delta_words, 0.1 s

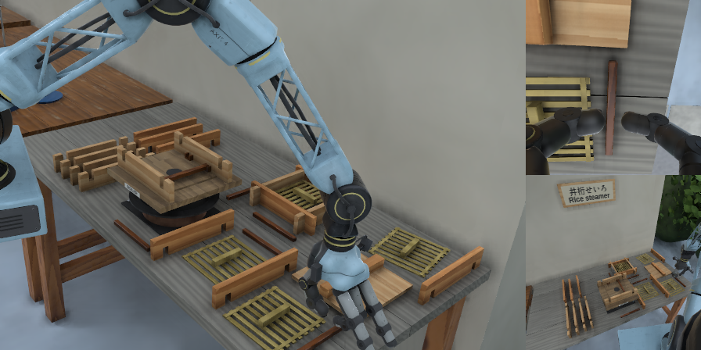R 184 795 922, 2 100 -3, 67 -3 -75, 17, tips 0 -21 158, 30 123 159, 0 19 160, -30 125 156. Base. Camera 847, 3 46 89, 100 -6 0

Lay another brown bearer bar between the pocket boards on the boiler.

R left 3 down 11 near 2 tipaway 0 close 2t500501500i500502498m500498499r500498502 B500500500
